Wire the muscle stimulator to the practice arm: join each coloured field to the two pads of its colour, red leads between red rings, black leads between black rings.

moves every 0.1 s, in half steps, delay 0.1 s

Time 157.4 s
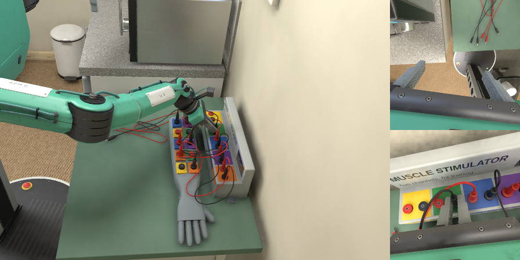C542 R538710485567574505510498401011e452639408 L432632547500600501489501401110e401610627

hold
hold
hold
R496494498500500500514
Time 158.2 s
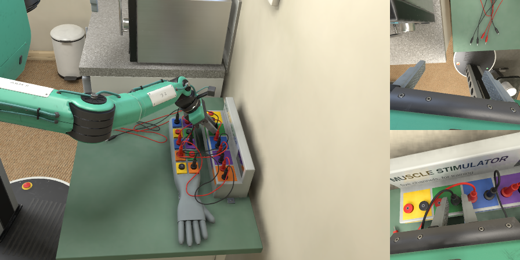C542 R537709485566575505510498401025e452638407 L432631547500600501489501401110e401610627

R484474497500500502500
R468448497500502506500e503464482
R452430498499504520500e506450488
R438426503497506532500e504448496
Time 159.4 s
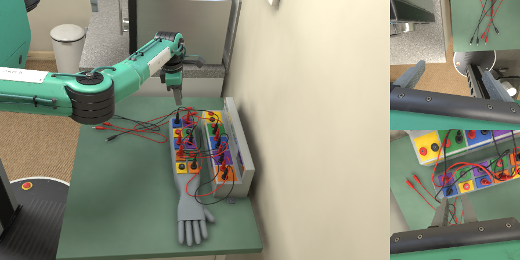C542 R502688493517598499499499400025e454625409 L432631547500600501489501401110e401610627

R409510536504508540500
R409516534504508540500
R411518534504508538500
R409524536504508538500
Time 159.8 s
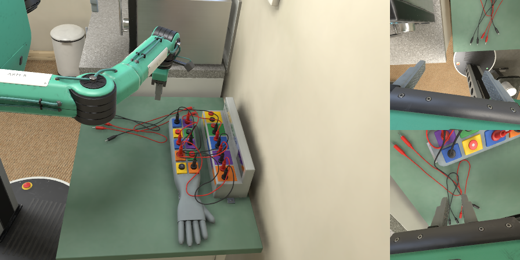C542 R483691501489599501493500400025e453631414 L432631547500600501489501401110e401611627

R411528534504508540500
R411530534506508540500e489554524
R413532534508506538500e487556521
R415534532508506538500e485560521
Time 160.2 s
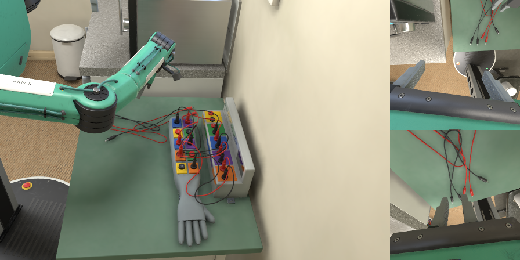C542 R465697509462592505487500401025e451641419 L432631547500600501489501401110e401610627

R417540531508508538500
R421546531508508538500
R429556527508508538500
R439566521508506538500
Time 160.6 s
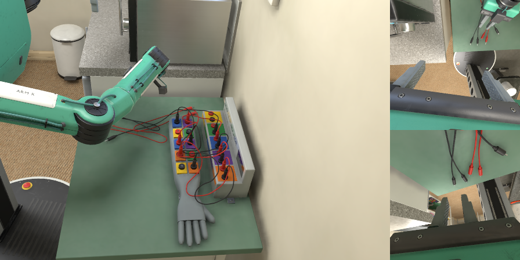C542 R448705516439578512482501402025e448655422 L432631547500600501489501401110e401610627

R457564514509506532500
R474554507507506524500
R488532502505504514500
hold
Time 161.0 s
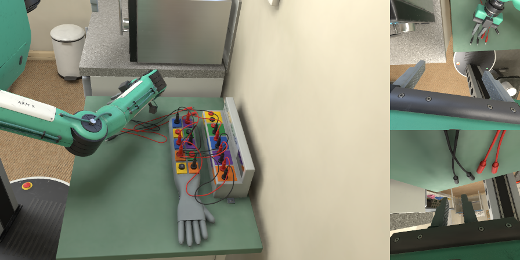C542 R438718519423561519477502403025e441670425 L432631547500600501489501401110e401610627

hold
hold
R482510499
R464522501e494510498
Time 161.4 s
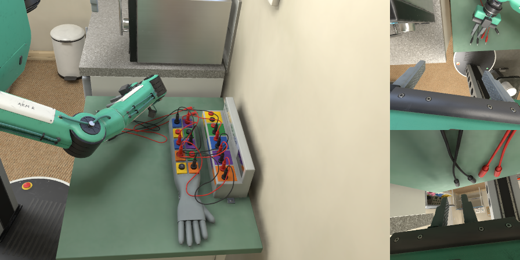C542 R438720520422559520477502403025e440671426 L432631547500600501489501401110e401610627

R456530502
R460532502
R470536501
R482534501
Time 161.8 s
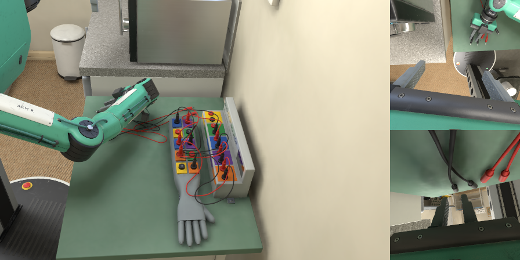C542 R432725520422559520477502403025e438675425 L432631547500600501489501401110e401610627

R492520500
hold
hold
hold
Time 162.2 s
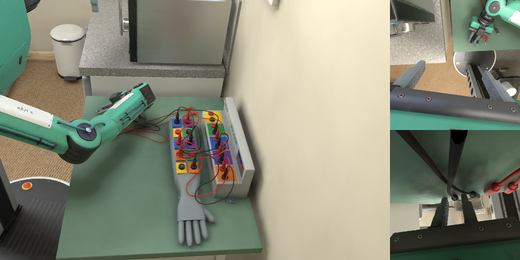C542 R428730521422559520477502403025e436677426 L432632547500600501489501401110e401610627

R498498498500500500475
hold
hold
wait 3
R502464498498498492500
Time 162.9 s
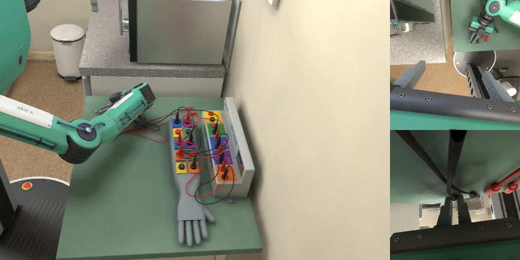C542 R428730521422559520477502403011e436677426 L432632547500600501489501401110e401610627

R508432496495498482500
R528414491495500474500
R547416486495500470500e541426482
R571424483493498466500e542414492
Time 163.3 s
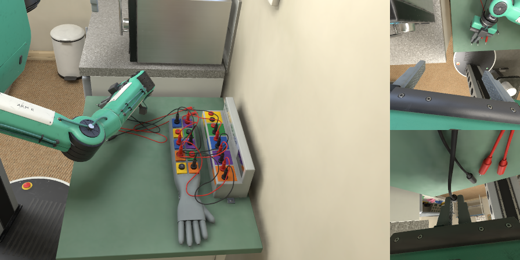C542 R431720520429568518477502403011e441670422 L432632547500600501489501401110e401610627

R585434482491498466500e534416501
R593442482493500464500e528420503
R597446480492500462500
R597448478492500462500
